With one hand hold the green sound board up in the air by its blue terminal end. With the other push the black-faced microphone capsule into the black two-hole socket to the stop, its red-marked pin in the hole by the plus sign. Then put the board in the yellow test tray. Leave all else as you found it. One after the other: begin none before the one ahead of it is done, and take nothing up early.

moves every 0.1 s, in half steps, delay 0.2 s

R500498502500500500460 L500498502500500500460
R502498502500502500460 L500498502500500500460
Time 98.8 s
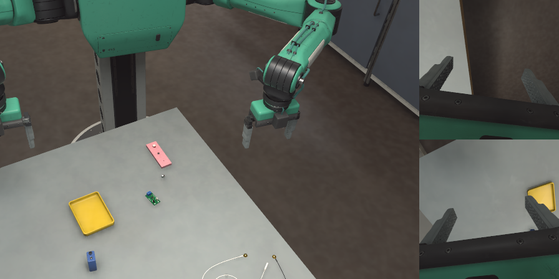C545 R401713439500600501594499535110e328672496 L556724470500600501593500536110e594679554

R506500504500504500460 L498500504500500500460
R514502505500512500460 L494502504
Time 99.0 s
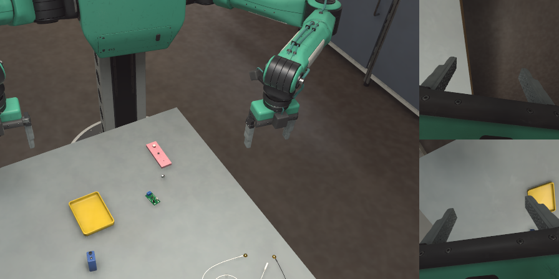C545 R400713439500600501594499535100e328672496 L556724470500600501593500536089e594679554

R526506504500524500476 L490502505
R544512505500540500500 L482504505
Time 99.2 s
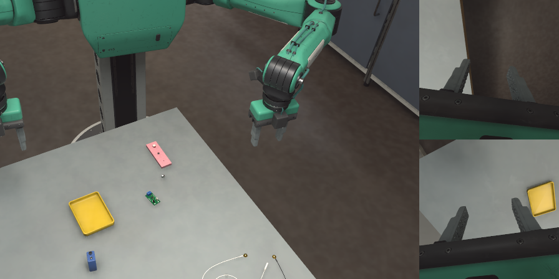C545 R401713439500600501594499533060e328672495 L556724471500600501593500536060e594679554

R562518509500556500500 L471508506
R573522509498570500500e547488465 L465510505
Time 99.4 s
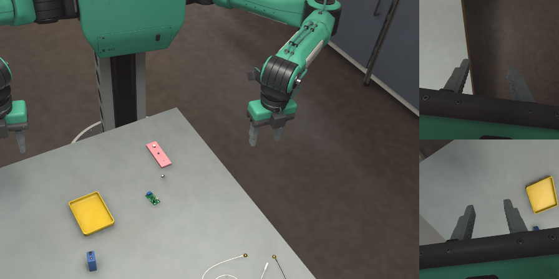C545 R405714439500600501598499522046e330671494 L555725471500600501593500536060e594679554

R583526510498580500500e557482462 L461510507
R589528513500584500500e563484461 L459510507
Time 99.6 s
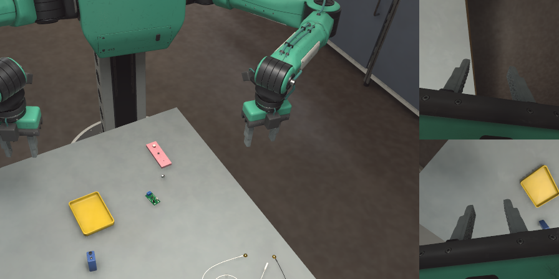C545 R412717440500600501600500498046e333671491 L551726471500600501593500536060e593680553

R591528513500586500500e565488461 L457512507
R589528511498588498500e571490461 L457512507
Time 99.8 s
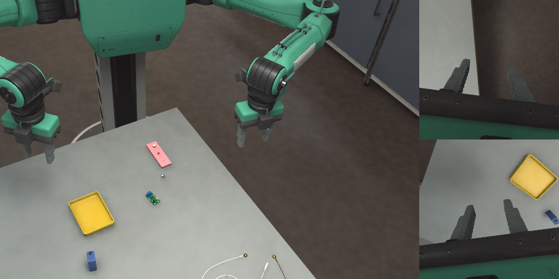C545 R421720441500600500595500468046e339669488 L547727472500600501593499536060e592680552

R591528511498590498500e573492463 L457510507
R589528511498588498500e577494466 L457510507
